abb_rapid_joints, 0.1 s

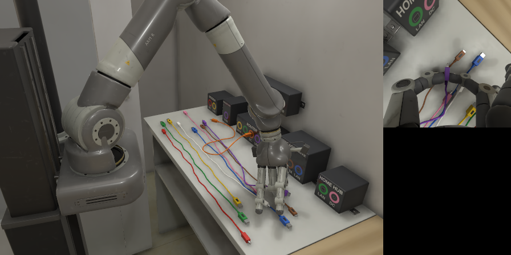R joints -28 36 -29 117 -11 26 136, 573 -58 31, 15 -31 -94, -69 -71 12, 4, tips 0 -16 157, 30 126 155, 0 11 159, -30 119 162. Torso joints 703. Camera 123 -699 648, 22 85 -47, 97 -25 0
MoveAbsJ [-27.9,36.5,-29.0,117.4,-11.1,25.8,135.7], vmax, fine, tool0;
g_MoveTo 3.9;
Set_thumb [0.0,-15.8,156.8];
Set_index [30.3,125.9,155.0];
Set_middle [0.0,11.4,159.0];
Set_ring [-30.3,119.5,161.6];
Set_torso [703.0];

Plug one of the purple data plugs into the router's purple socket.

MoveAbsJ [-30.4,37.6,-33.1,117.7,-7.9,30.5,142.4], vmax, fine, tool0;
g_MoveTo 0.0;
Set_thumb [0.0,-4.8,150.2];
Set_index [30.3,126.0,154.9];
Set_middle [0.0,-6.4,147.8];
Set_ring [-30.3,123.5,157.8];
